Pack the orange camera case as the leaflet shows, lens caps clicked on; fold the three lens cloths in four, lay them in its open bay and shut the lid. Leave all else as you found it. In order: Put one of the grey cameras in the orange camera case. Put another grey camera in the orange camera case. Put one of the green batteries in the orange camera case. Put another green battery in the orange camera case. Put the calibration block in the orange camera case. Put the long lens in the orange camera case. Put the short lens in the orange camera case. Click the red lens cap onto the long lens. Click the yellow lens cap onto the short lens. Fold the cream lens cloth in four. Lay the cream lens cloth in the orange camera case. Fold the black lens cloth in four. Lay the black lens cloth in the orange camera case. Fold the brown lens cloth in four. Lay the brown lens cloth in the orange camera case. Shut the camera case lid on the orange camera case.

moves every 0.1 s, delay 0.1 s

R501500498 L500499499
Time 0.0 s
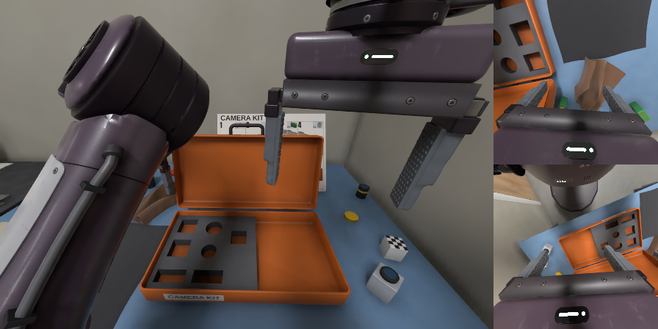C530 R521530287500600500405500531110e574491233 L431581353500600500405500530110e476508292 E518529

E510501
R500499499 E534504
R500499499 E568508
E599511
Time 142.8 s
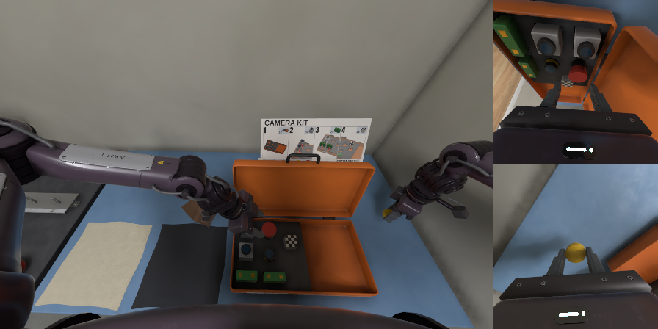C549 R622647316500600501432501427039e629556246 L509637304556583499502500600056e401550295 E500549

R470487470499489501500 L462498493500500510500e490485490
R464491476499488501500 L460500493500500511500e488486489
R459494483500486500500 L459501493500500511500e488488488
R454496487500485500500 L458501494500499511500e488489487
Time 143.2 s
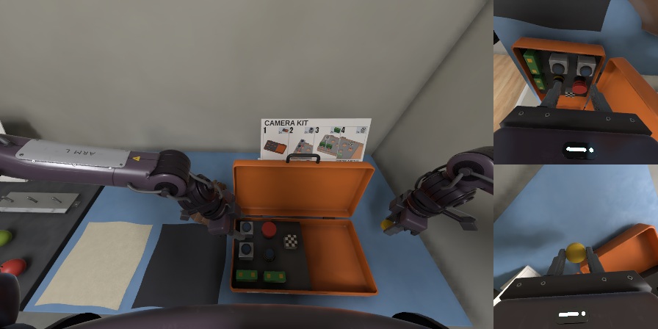C549 R607641303500600501449500414039e630554236 L491636302542591500501500600056e393542289 E500549

R453497490500486500500 L458501495500499511500
R452498491499486500500 L459500495500500510500
R452499490499486501500 L459499495500500509500
R452499490500486501500e496501530 L459498497500500507500
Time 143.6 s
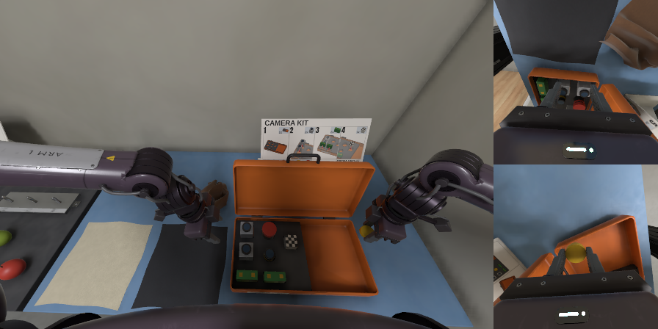C549 R586640299500600500469500405039e630555244 L473636300528596500500500600056e387539281 E500549

R452498491500485500500e494501535 L460498498500500506500
R452498492500485500500e489502541 L460498500500500506500e482507476
R453499491500486500500e486498544 L460498501500500505503e482514474
R455499492500489500500e482492545 L460497501500500505500e484511474
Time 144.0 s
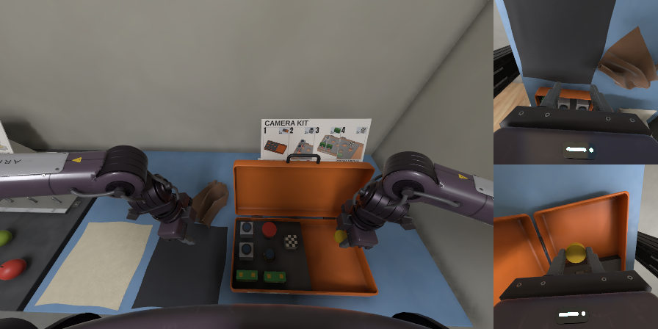C549 R565639295500600500491500400039e625555262 L455635299519598500500500600056e378542269 E500549

R458499493500493500500 L459497500500500505500
R461500493 L460496500500500505500
R462500493500499501500 L461496501500500506500
R463500493e464468541 L462497501500500506500
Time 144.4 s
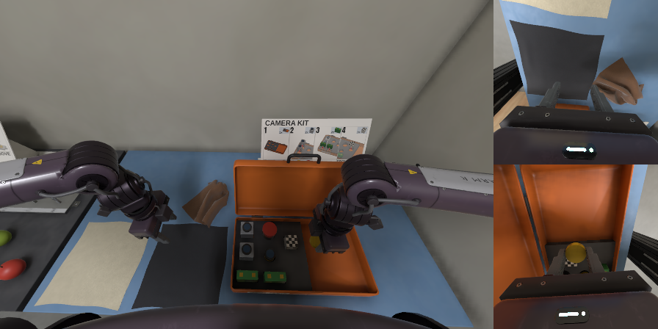C549 R549639293500600500500500400039e618554276 L440634300513599500500500600059e373545259 E500549

R464500494e458464540 L463497501500500505500
R464499496e460482533 L464497500500500504500
R463500494e458488529 L468497500500500504500
R467500495e461490523 L474497500500500504500
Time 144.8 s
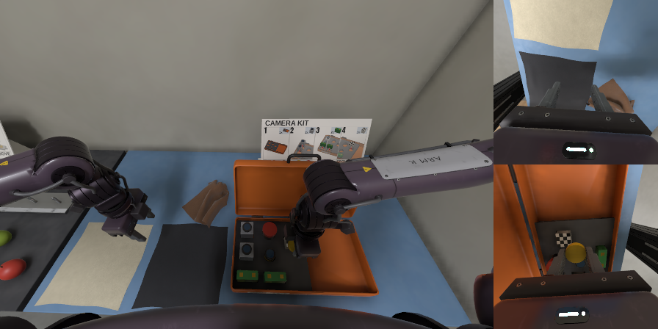C549 R532640290500600500500500400039e601545293 L423633300506600500500500600059e370548249 E500549

R472501495 L479497500500500504500
R479500496 L485497500
R487499497 L491498500501500502500
R494500498 L496499499
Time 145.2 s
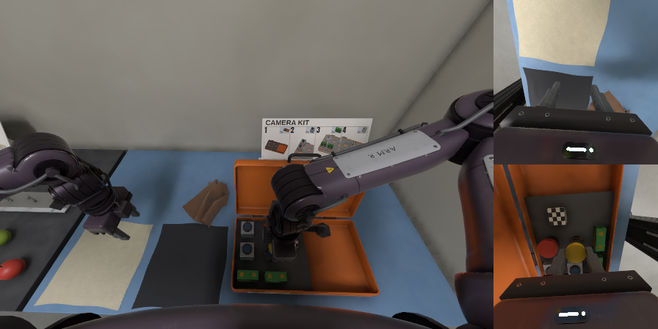C549 R519639288500600500500500400039e585542302 L413632301501600500500500600059e369551243 E500549

hold
hold
hold
hold
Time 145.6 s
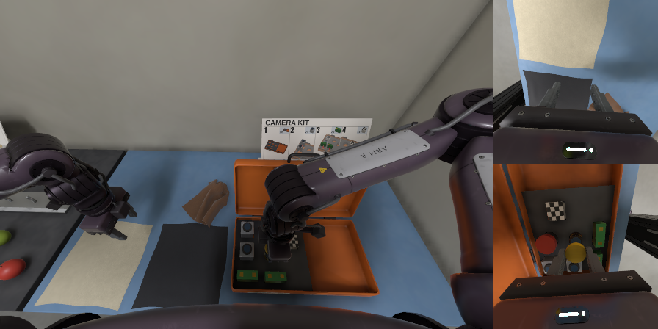C549 R517639288499600500500500400039e584543302 L412632301500600500500500600059e369551243 E500549

hold
R503500499 L502499499
hold
hold
hold
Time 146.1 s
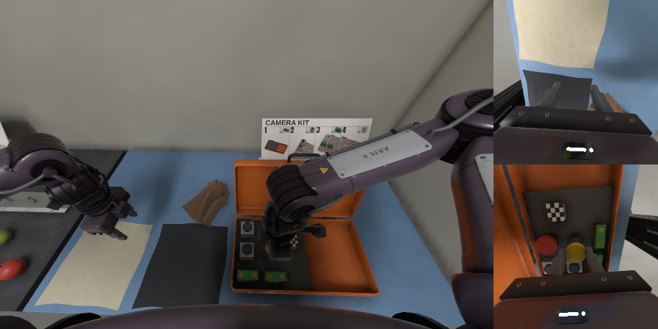C549 R518640288499600500500500400039e585543302 L412632301500600500500500600059e369551243 E500549

hold
R501505499
R501510499
R501514499
R500516499
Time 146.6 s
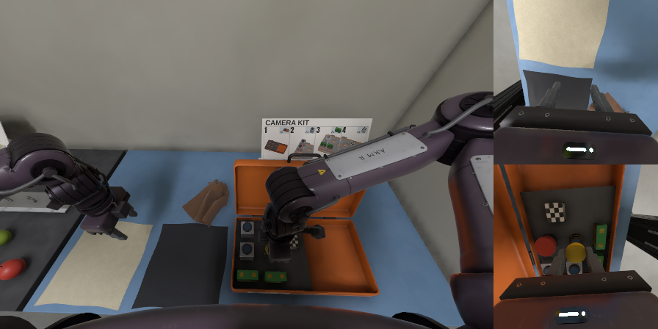C549 R518642288500600500500500400039e584544303 L412632301501600500500500600059e369551243 E500549

R500516499
R500515499
R500512499
R501509499
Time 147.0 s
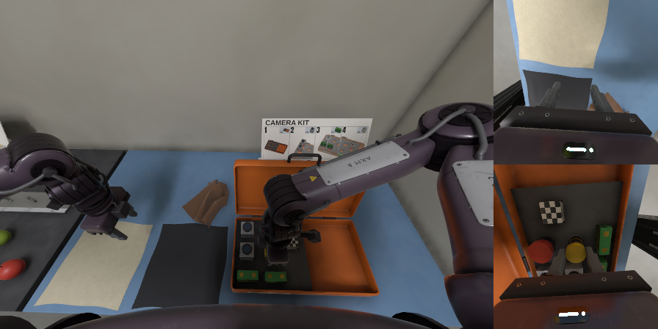C549 R518649288500600500500500400039e583549304 L412632301500600500500500600059e369551243 E500549

R501505498
hold
R501499499
hold
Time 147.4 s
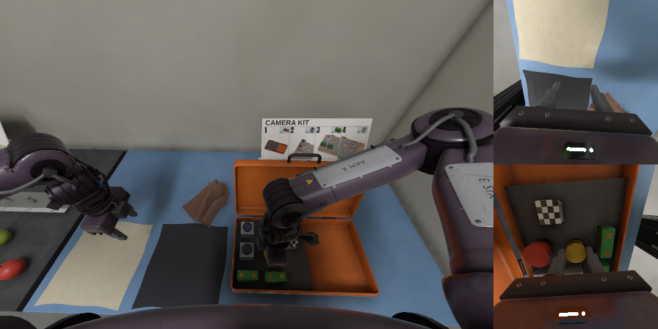C549 R518652288499600500500500400039e582551304 L412632301500600500500500600059e369551243 E500549

R501499499500500499500
R501501499
hold
R501502499
R501502499
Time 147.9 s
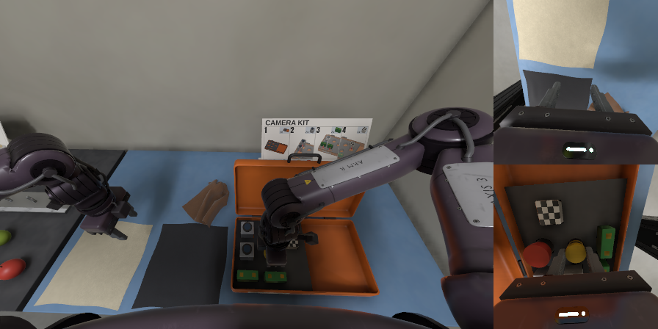C549 R518652288501600500500500400039e582551304 L412632301501600500500500600059e369551243 E500549

R501502499e500499500
Re499498500 Le502495503
R500501499
hold
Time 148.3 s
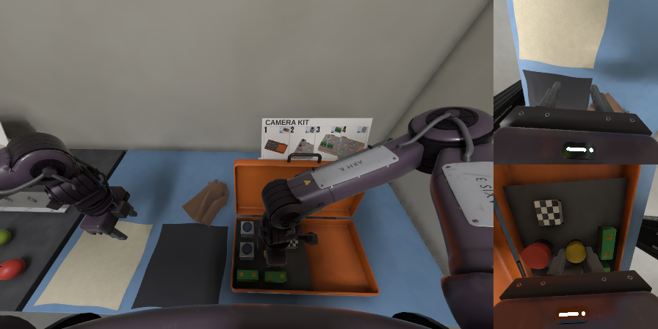C549 R518653288500600500500500400039e581551304 L412632301500600500500500600059e369550243 E500549

R501501499
hold
hold
R501500499
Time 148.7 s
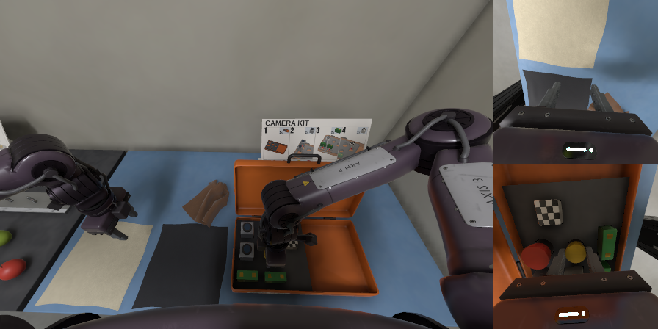C549 R518654288501600500500500400039e581552304 L412632301501600500500500600059e369550243 E500549

R501502499
R501503499
R500504499
R500506499
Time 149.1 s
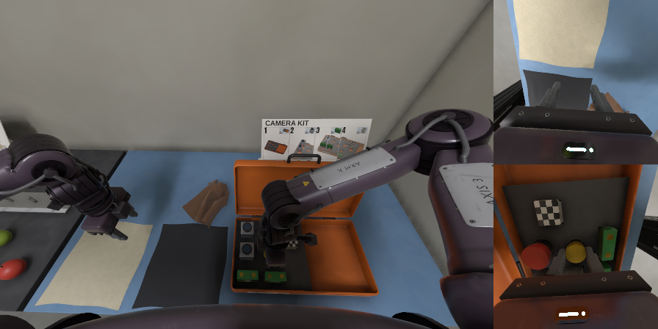C549 R518654289501600500500500400039e581552305 L412632301500600500500500600059e369550243 E500549

R500506499
R500507499
R500508499
hold
R500508499
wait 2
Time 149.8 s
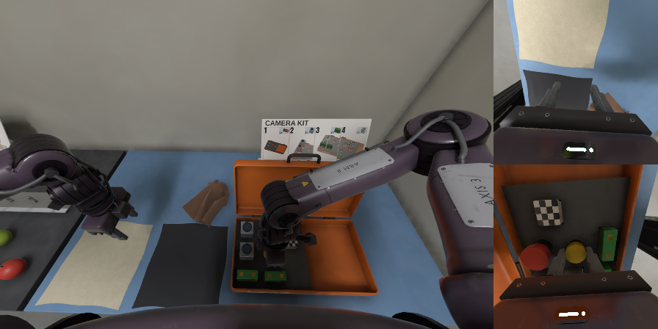C549 R518655289501600500501500400039e581552305 L412632301500600500500500600059e369550244 E500549

R500505499
R500503499
R500501499
R500499499
R500498499
R500496499
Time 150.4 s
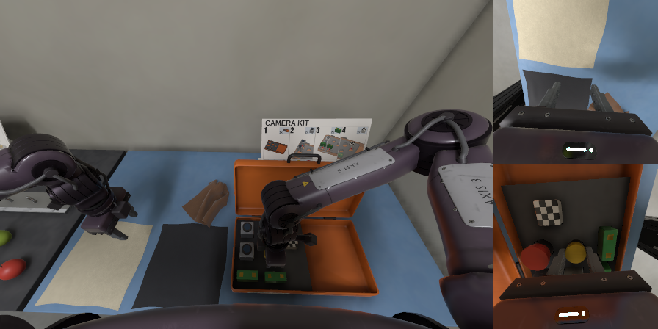C549 R518654288501600500500500400039e581552304 L412632301500600500500500600059e369550243 E500549

R500496499
R500497499
hold
hold
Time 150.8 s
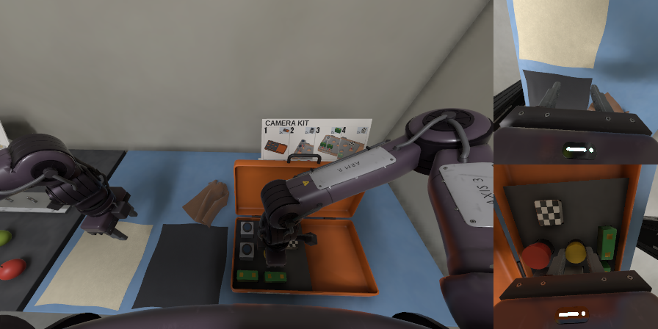C549 R518653288501600500500500400039e581552304 L412632301500600500500500600059e369550243 E500549

hold
R500501499
R501502499
R501502499
R501502499500500501510
